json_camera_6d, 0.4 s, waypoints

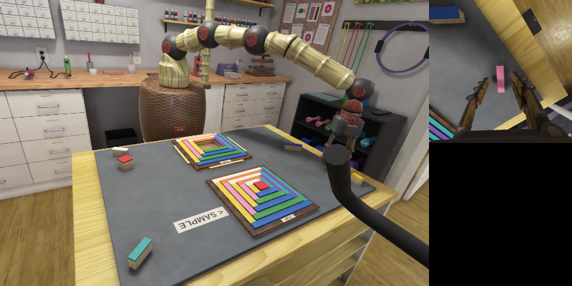R 465 69 880, -9 89 44, 99 12 -4, 58. Base. Camera 1322, 9 -89 -44
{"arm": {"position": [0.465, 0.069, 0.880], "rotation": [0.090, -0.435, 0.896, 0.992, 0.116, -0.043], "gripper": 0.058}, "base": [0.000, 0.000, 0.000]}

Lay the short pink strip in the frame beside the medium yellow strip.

{"arm": {"position": [0.465, 0.074, 0.881], "rotation": [0.089, -0.431, 0.898, 0.993, 0.112, -0.045], "gripper": 0.013}, "base": [0.000, 0.000, 0.000]}
